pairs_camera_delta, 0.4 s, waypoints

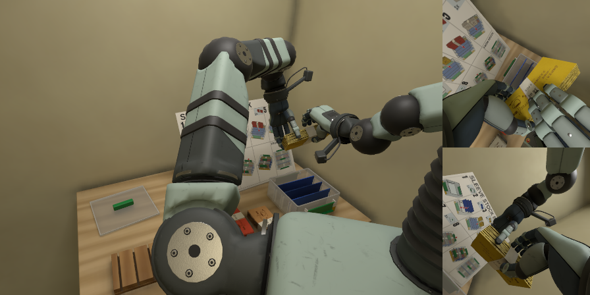R 234 -44 703, -3 34 94, -33 -89 31, 34, tips 13 15 105, 18 61 106, 4 61 105, -10 62 102. L 197 -21 728, 34 88 -32, 2 -35 -94, 57, tips 12 -5 105, 18 -74 105, 3 -74 105, -10 -74 102. Base. Camera 584, 3 -87 -49

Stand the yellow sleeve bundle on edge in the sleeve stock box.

R: position x=+0 y=+0 z=+0 grip=-24 thumb thumb_x=+0 thumb_y=+6 thumb_z=+0 index index_x=+0 index_y=-10 index_z=+0 middle middle_x=+0 middle_y=-8 middle_z=+0 ring ring_x=+0 ring_y=-8 ring_z=+0 | L: position x=+0 y=+0 z=+0 grip=-15 thumb thumb_x=+0 thumb_y=-22 thumb_z=-2 index index_x=+0 index_y=+12 index_z=-1 middle middle_x=+0 middle_y=+6 middle_z=+0 ring ring_x=+0 ring_y=+4 ring_z=+0 | base forward=+0 left=+0 turn_left=+0.0
